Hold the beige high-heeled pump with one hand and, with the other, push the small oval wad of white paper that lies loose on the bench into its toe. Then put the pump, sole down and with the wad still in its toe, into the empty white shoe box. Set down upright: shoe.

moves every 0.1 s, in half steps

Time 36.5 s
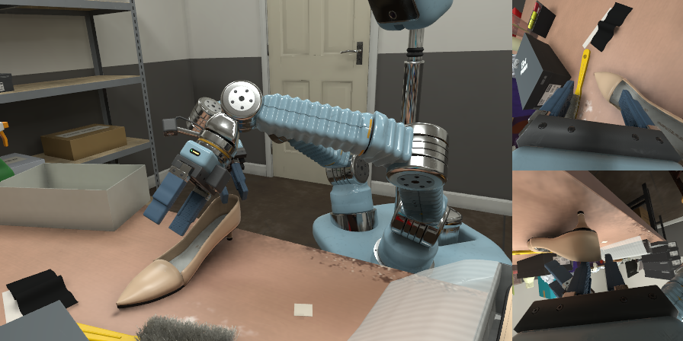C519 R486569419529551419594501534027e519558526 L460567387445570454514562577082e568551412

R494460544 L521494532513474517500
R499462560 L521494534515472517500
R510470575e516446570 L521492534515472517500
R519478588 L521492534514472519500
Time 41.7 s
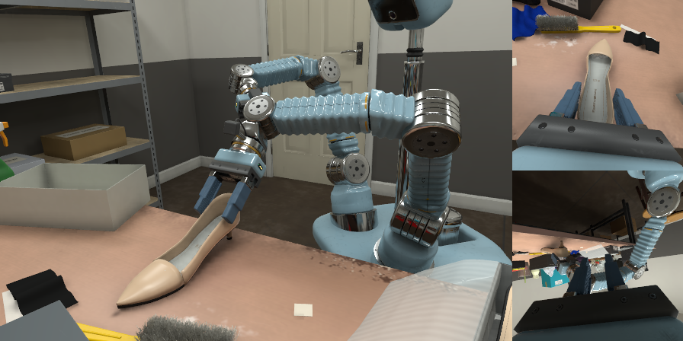C519 R504556500529551419594501534027e555529589 L475575411456564437418500558057e578539423

L502474502
L502470502
L502472502
L502474502
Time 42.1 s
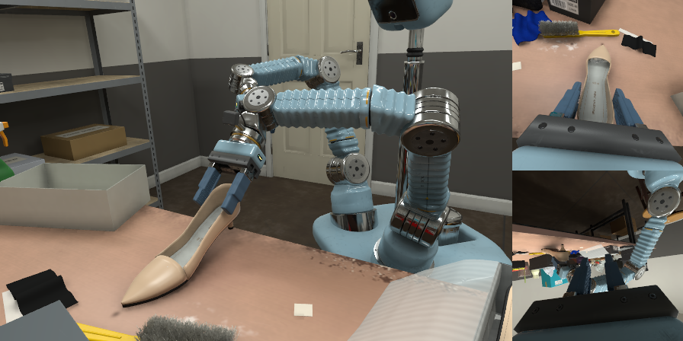C519 R504556500529551419594501534027e555529589 L475571411456565438418500558057e578539423

L502480500
L502484500
hold
hold
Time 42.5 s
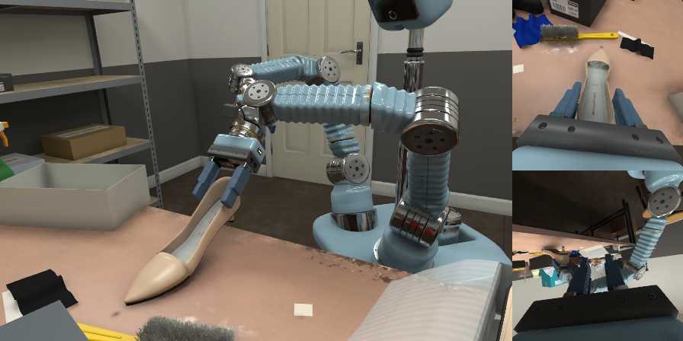C519 R504556500529551419594501534027e555529589 L475568411456565438418500558057e578538424

hold
L502498500
L502500500
L502506500
L502512500
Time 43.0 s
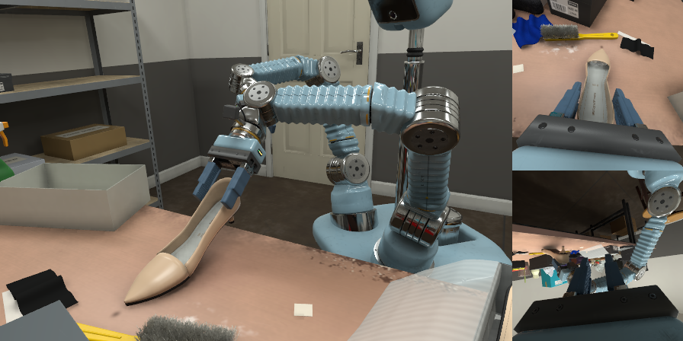C519 R504556500529551419594501534027e555529589 L476569411456564437418500558057e578538424

L500516500
L502518502
L502518502
L502514500
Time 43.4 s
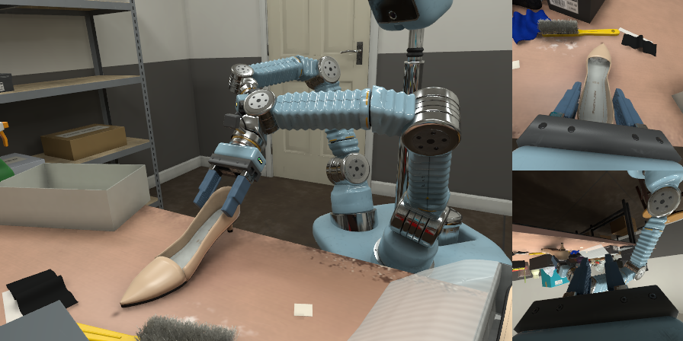C519 R504556500529551419594501534027e555529589 L475573411455564437418500558057e578539423

L502512500
L502508500
L502504500
L500502498500500500519
